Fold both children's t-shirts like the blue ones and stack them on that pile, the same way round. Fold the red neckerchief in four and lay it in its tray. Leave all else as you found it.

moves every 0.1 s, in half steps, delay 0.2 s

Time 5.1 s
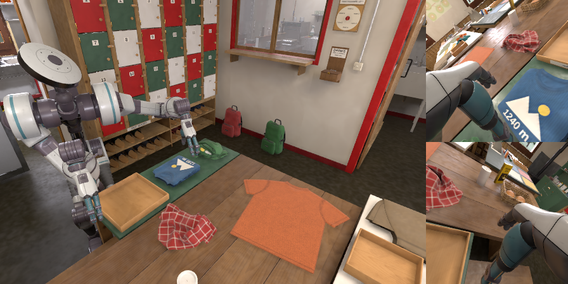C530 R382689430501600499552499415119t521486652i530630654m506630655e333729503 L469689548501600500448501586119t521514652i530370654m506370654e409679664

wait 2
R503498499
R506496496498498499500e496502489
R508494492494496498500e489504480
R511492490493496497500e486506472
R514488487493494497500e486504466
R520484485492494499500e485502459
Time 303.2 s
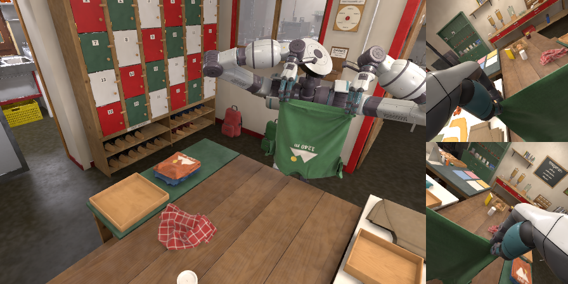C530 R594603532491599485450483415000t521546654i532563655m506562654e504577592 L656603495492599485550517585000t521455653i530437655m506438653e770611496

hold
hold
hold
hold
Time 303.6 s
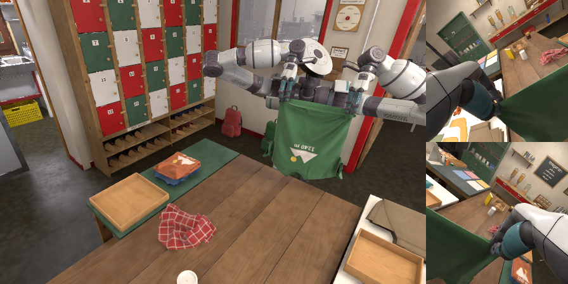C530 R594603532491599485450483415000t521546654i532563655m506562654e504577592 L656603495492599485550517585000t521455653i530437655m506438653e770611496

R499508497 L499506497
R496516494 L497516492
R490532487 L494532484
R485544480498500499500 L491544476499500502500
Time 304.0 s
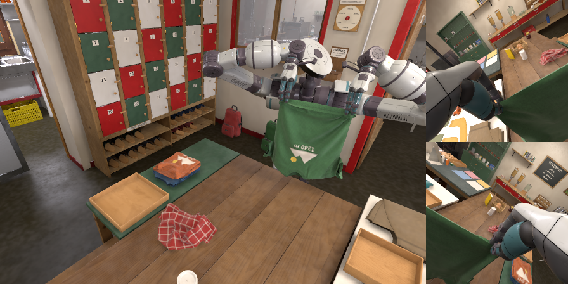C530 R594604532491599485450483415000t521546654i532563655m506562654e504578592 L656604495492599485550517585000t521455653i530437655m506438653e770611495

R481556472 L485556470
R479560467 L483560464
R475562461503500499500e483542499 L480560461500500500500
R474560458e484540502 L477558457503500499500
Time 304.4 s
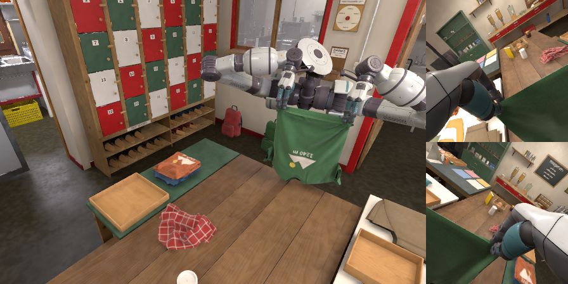C530 R592612528491598485450482415000t521546654i532563655m506562654e501584591 L654612491491598485550517585000t521455653i530437655m506438653e772617496

R473556456 L473556456
R471556455 L472556453
R470554452501500498500 L473554451500500500500
R473552451 L473554451e492524494
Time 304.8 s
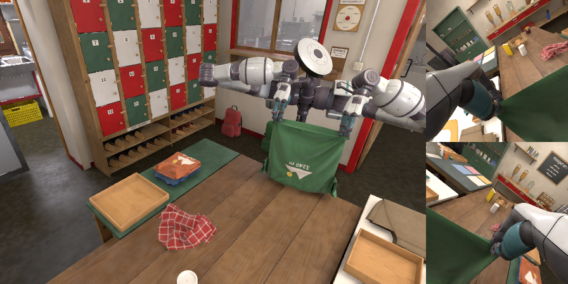C530 R586626518492599486450484415000t521546654i532563655m506562654e498593591 L649626481492599487550516585000t521455653i530437655m506438653e771624495

R472552449 L471552451500500500500
R471552451500500500500e491534501 L471552451502500501500
R469554450501500498500e493534501 L471552451503500499500
R471552451501500498500e493530501 L472552449
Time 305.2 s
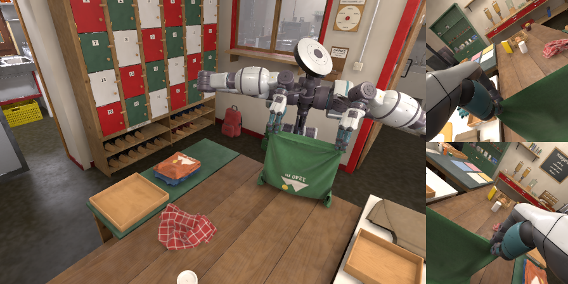C530 R580637507492599488450486415000t521546654i532563655m506562654e496602590 L643637470493599488550514585000t521455653i530437655m506438653e768629493

R469550450501500498500 L471550451501500498500
R469550450503500497500 L471550451503500499500
R469550450 L471550451503500499500
R469552450501500498500 L469550450503500499500
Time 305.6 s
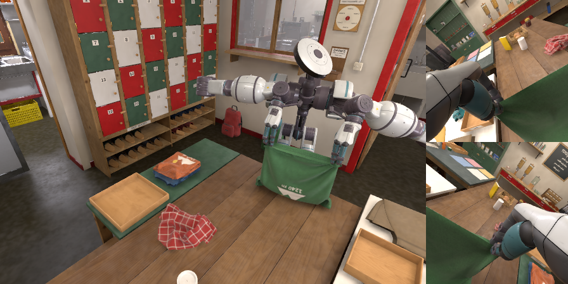C530 R574648497494599490449488415000t521546654i532563655m506562654e494609589 L637648460494599490551512586000t521455653i530437655m506438653e763635490

R469550450501500498500e498526495 L470548448503500499500e472518488
R469548450503500497500e501522494 L470548448503500499500e472516488
R468548447e501522492 L470548448e474516489
R468548447501500498500 L470548448503500499500e471518487
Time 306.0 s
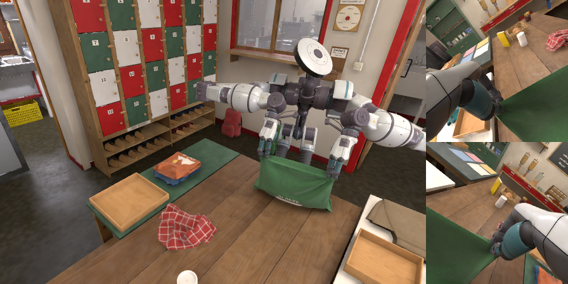C530 R568659487495600492449491414000t521546654i532563655m506562654e494615588 L631659449496600493551508586000t521455653i530437655m506438653e757640487

R470542452501500498500 L473542451e468520488
R474534458501500498500 L476536459501500498500e472518490
R482524471501500498500 L481526472
R490514483 L490512483500500500500
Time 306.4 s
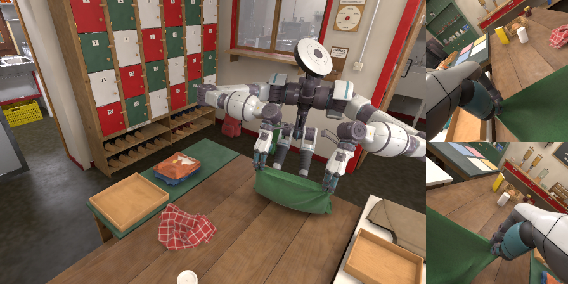C530 R561669476497600495449494414000t521546654i532563655m506562654e495620585 L625669439497600495551506586000t520455653i530437655m506438653e751643484

R497504492 L497504492
hold
hold
hold
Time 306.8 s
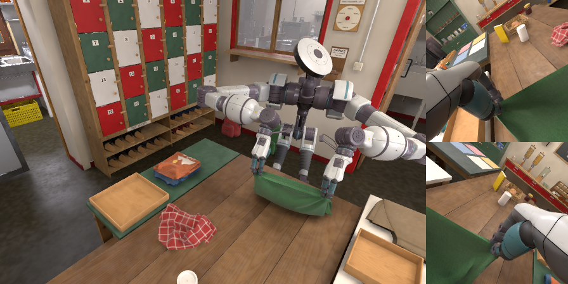C530 R560672473497600496449495414000t521546654i532563655m506562654e495622584 L623671435498600496551505586000t520455653i530437655m506438653e748645483

hold
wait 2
R495506496 L498504495
R491512490 L494512489
R485524478 L485524478
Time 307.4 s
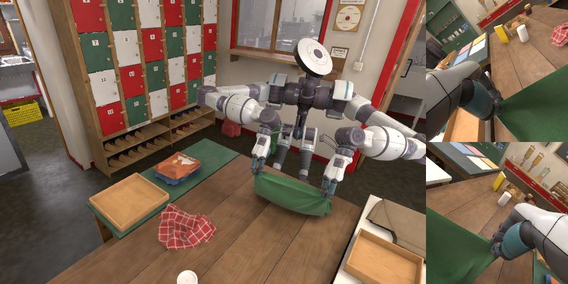C530 R560672473497600495449494414000t521546654i532563655m506562654e495622584 L623671435497600495551505586000t520455653i530437655m506438653e748645483

R481534468 L480536470
R475546461 L476546459499500502500
R473550456e506520485 L474550454
R472550453497500501500e506518485 L475548452
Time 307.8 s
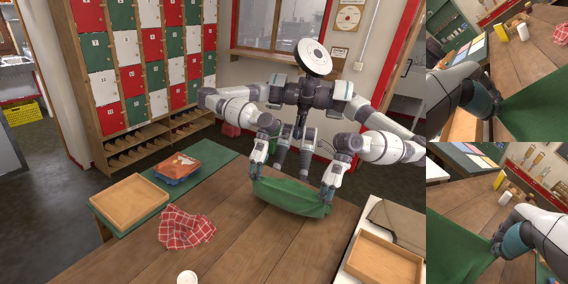C530 R556677468497600496449495414000t521546654i532563655m506562654e496624582 L620677430497600496551505586000t520455653i530437655m506438653e745648483

R472548453e507520483 L472548453497500501500e468516493
R470550454e509524484 L472550453e468516493
R469548452497500501500e510524482 L470548452e466518494
R469548450495500502500e511524481 L471548451497498503500e465522496
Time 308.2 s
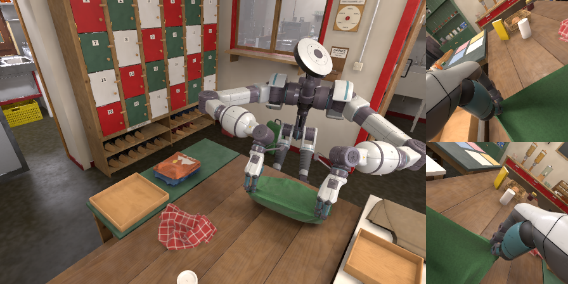C530 R550688458497600495449494414000t521546654i532563655m506562654e497629579 L614687420497600495551506586000t520455653i530437655m506438653e739652481

R470544448 L470546448494498504500e463520495
R468544447495500502500 L471544446494500504500
R467544445494500504500 L469542445494500504500
R466544446492500503500 L469542445492500503500
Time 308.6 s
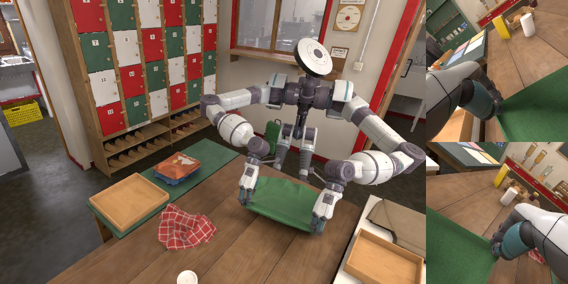C530 R544697447496600494449493414000t521546654i532563655m506562654e500633574 L607697410496600493550508586000t520455653i530437655m506438653e731656480

R469546450492498503500e517524477 L470544448492500503500
R473548456494500504500e516522478 L474548454
R479552463494500504500e516524478 L480552461495500502500
R486554472 L484556471
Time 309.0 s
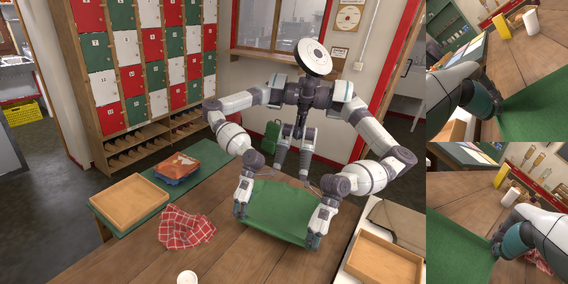C530 R537707436494599490450488414000t521546654i532563655m506562654e503639569 L601706398494599490550512586000t520455653i530437655m506438653e722660479

R487548479 L487550479
R492538488 L493536486e488512503
R494526493 L497524492e494508504
R499510497 L499512497e499502502
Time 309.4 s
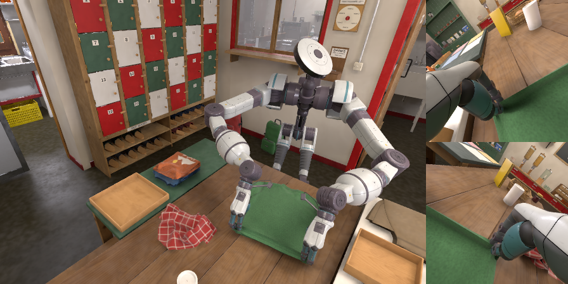C530 R534718430493599488450487415000t521546654i532563655m506562654e507644565 L598717392493599488550513585000t520455653i530437655m506438653e715665479

L500504500499500502500
hold
L500500500
hold
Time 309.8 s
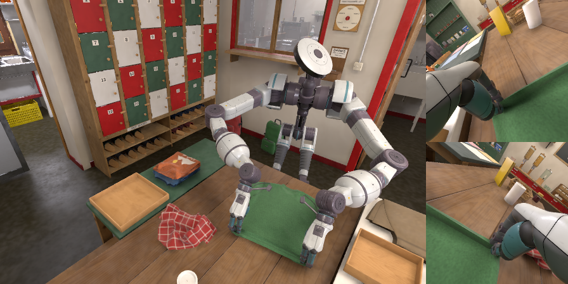C530 R534720430493599488450486415000t521546654i532563655m506562654e507646565 L597719392493599488550514585000t520455653i530437655m506438653e714666480

hold
Lt502483495i499510496m500501499
L500502500501500498500t502497498i500496500m499490501
L500502500503500497500t501513500i500481501m499483501
L499502497505500498500t501519500i500478501m500479501
L499502497505500498500t500520500i500479500m500484500
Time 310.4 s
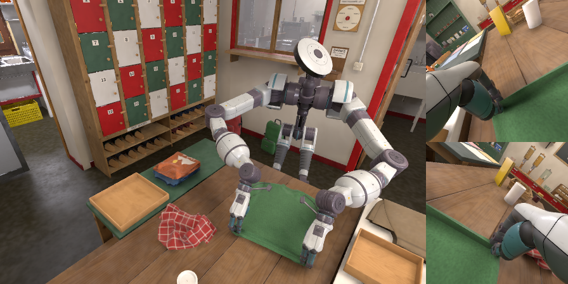C530 R534720430493599488450486415000t521546654i532563655m506562654e507646565 L597720392493599488550514585000t521454653i530434655m506433654e714666480

L497504497506500496500t500510500i500488499m500488500
L497502497506502496500m500494500
L498502495506502496500i500498499
L497500497506500496500
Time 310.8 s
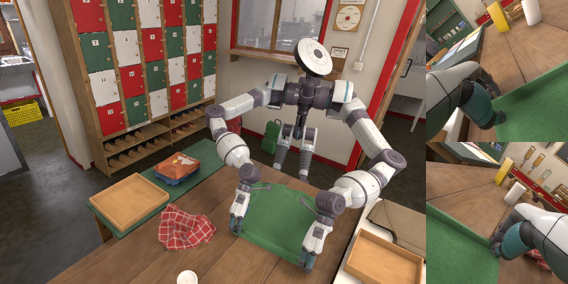C530 R534720430493599488450486415000t521546654i532563655m506562654e507646565 L597720391495600493551509586041t521474653i530411655m506412654e711665479

L496500494504500495500
L493500491503500497500
L494502489
L492500488
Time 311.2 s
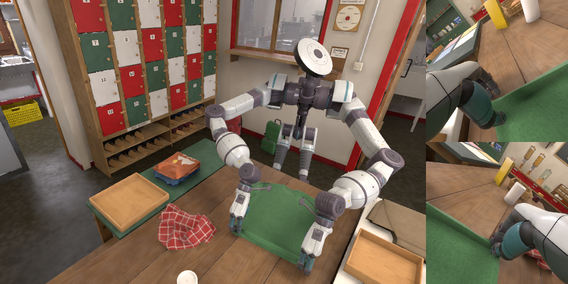C530 R534720430493599488450486415000t521546654i532563655m506562654e507646565 L597721390498600496551504586043t521474653i530410654m506411654e708664479

L491500485
L492500488
L495500491
hold
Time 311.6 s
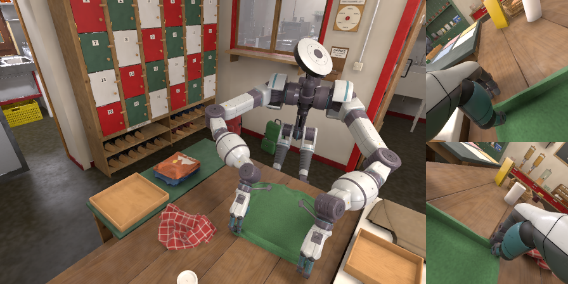C530 R534720430493599488450486415000t521546654i532563655m506562654e507646565 L595721388498600497551503586043t521474653i530410654m506411654e704663478

hold
hold
L500492500
L500480500
L501460503
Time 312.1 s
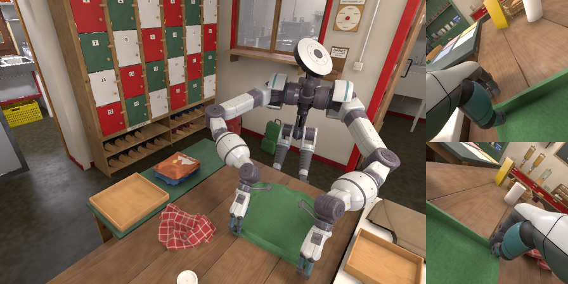C530 R534720430493599488450486415000t521546654i532563655m506562654e507646565 L595721387498600497551503586043t521474653i530410654m506411654e702663478

L502448505e512472492
R500500500 L505442509500502500500
L509446510
L512452518503504499500
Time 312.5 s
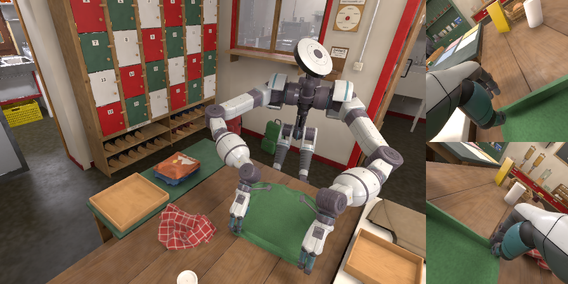C530 R534720430493599488450486415000t521546654i532563655m506562654e507646565 L595712388498600497551504586043t521474653i530410654m506411654e704660477

L516458529503506499500
L522464540501506498500
L525466548501506498500
L530470557503506499500e557488505
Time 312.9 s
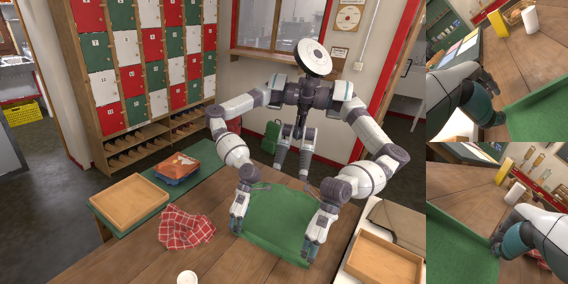C530 R534720429493599488450486415000t521546654i532563655m506562654e507646565 L598702392499600497554503584043t521474653i530410654m506411654e709656476

L531472564503506499500e560486506
L535472570503506499500e564488508
L536474574504508500500
L538478578504506500500
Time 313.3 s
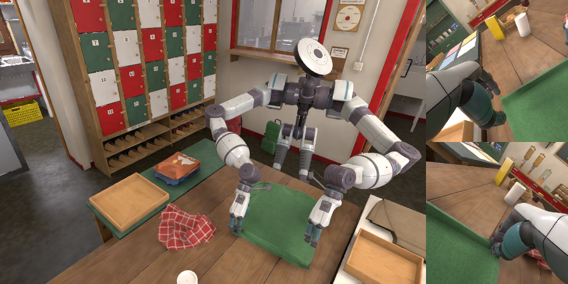C530 R534720429493599488450486415000t521546654i532563655m506562654e507646565 L604696405499600497558503582043t521474653i530410654m506411654e721654477

L538478579503506499500
L537480581503506499500e556492516
L537480581503506499500e556488516
L535482580505506498500e552488516
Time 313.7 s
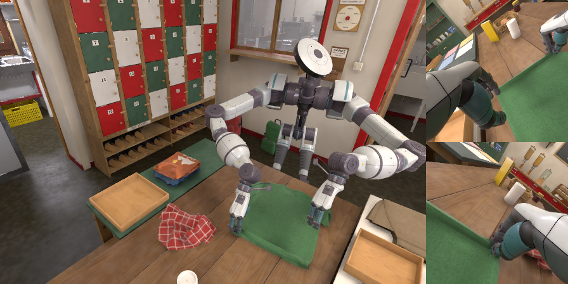C530 R534720429493599488450486415000t521546654i532563655m506562654e507646565 L612691421499600498561503579043t521474653i530410654m506411654e735653480

L531484579505508498500e546490515
L527482575e538490514
L524484571503506497500e532490512
L521484568506508496500
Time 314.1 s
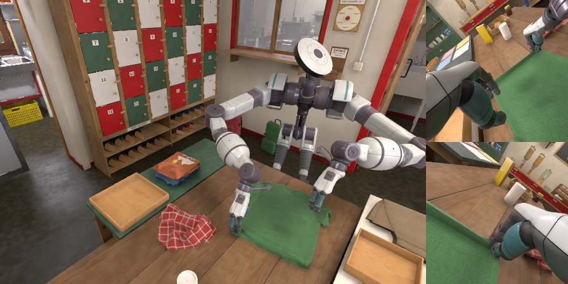C530 R534720429493599488450486415000t521546654i532563655m506562654e507646565 L619687438500600499565501576043t521474653i530410654m506411654e746651484

L519484567507508494500
L518484569507506494500
L517484571507506494500
L516484570507506494500e512486503
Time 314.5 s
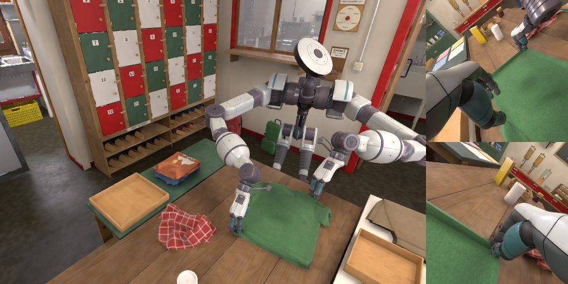C530 R534720429493599488450486415000t521546654i532563655m506562654e507646565 L623683453502600501569498573043t521474653i530410654m506411654e752649486

L516484570507506494500e510486502
L515486572507506494500e510486502
L512488573506508496500e506490502
L511488575505508493500e503490499
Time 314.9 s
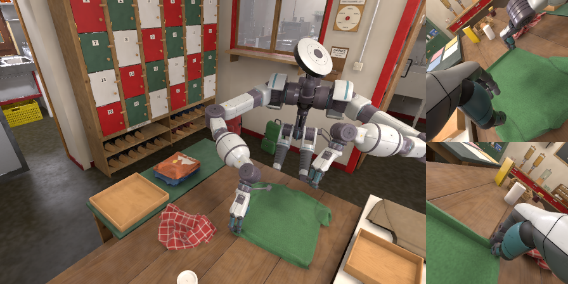C530 R534720430493599488450486415000t521546654i532563655m506562654e507646565 L627680468506600505571493570043t521474653i530410654m506411654e756647487

L510488574507506494500e499490497
L510490574507506494500e497490497
L510492574507506494500
L508492569504506495500
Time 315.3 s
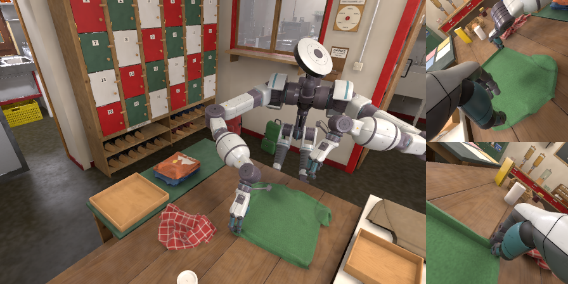C530 R534720429493599488450486415000t521546654i532563655m506562654e507646565 L630677484509599507574488566043t521474653i530410654m506411654e757645487

L505492559504506495500
L502496542
L500498524503502497500
L500500511
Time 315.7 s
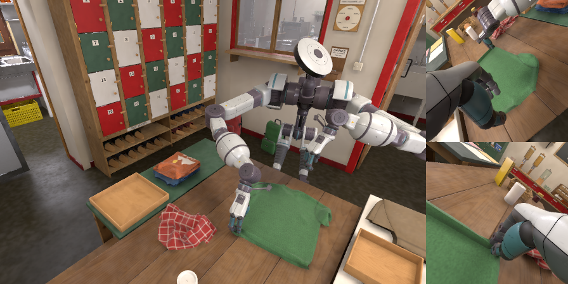C530 R534720430493599488450486415000t521546654i532563655m506562654e507646565 L631676496513599509576485563043t521474653i530410654m506411654e756644487

hold
L500500500
hold
hold
L489500500
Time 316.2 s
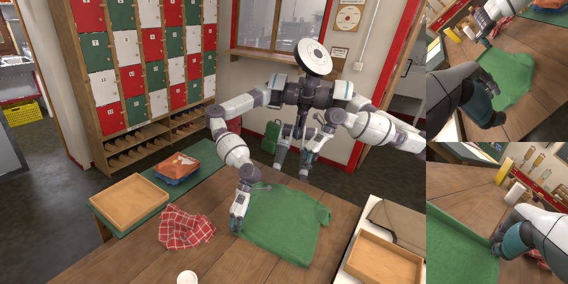C530 R534720429493599488450486415000t521546654i532563655m506562654e507646565 L631676500514598510577483562043t521474653i530410654m506411654e754644486

L475500502499500502500
L453502504
L435504505498500504500e430504474
L420508505497502503500e417506471
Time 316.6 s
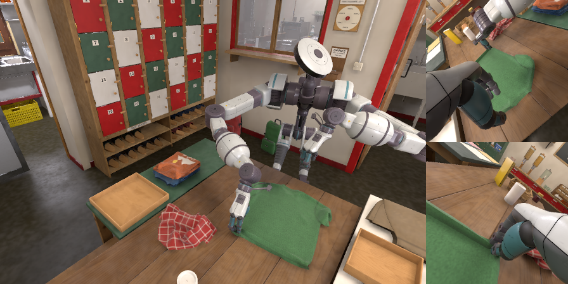C530 R534720429493599488450486415000t521546654i532563655m506562654e507646565 L628676500513599510577483562043t521474653i530410654m506411654e752644485

L411510505496502505500e412510473
L410512507496500505500e413514475
L414514507498500506500e417514481
L419516506498502506500e423516486
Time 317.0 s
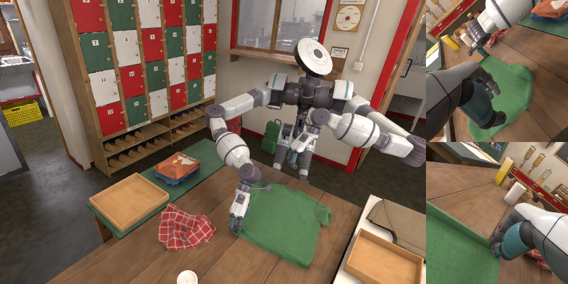C530 R534720429493599488450486415000t521546654i532563655m506562654e507646565 L613677501511599509578486561043t521474653i530410654m506411654e735646479

L424518504495502507500e427516493
L429518504495500507500e437516495
L432522506496500505500e441516496
L437524505496502505500e444518500
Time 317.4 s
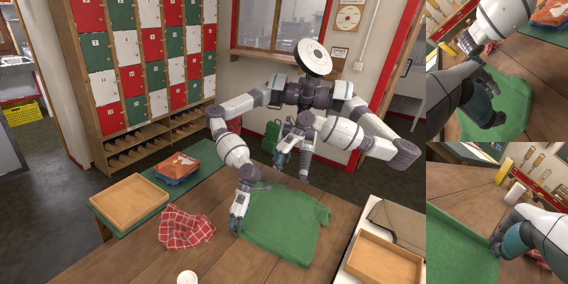C530 R534720429493599488450486415000t521546654i532563655m506562654e507646565 L594681502508599506579490561043t521474653i530410654m506411654e718649476

L441526505497502507500e451518503
L446526505497500507500
L453528504496500505500
L457528503496502505500
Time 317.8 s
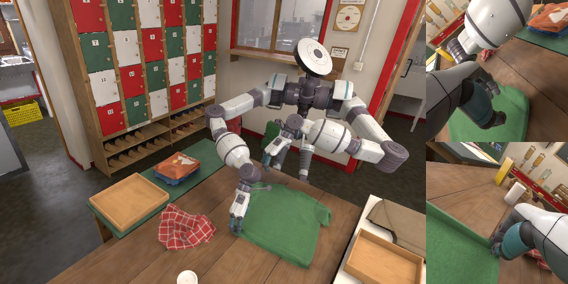C530 R534720429493599488450486415000t521546654i532563655m506562654e507646565 L580686503505600504579493561043t521474653i530410654m506411654e706652475

L462530503496502505500
L466530503497500507500
L471530503497500507500
L478532501
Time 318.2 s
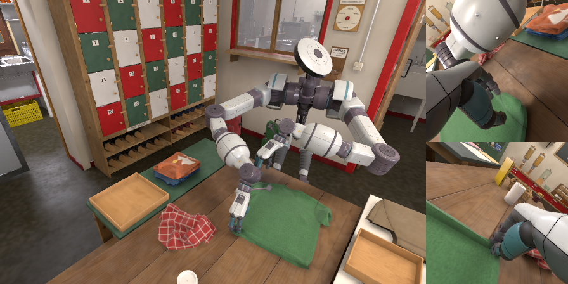C530 R534720430493599488450486415000t521546654i532563655m506562654e507646565 L571692503502600501580497560043t521474653i530410654m506411654e698656476

L484534502496502505500
L488534502496502505500e502518505
L493534501496500505500e505516504
L497536501498500504500
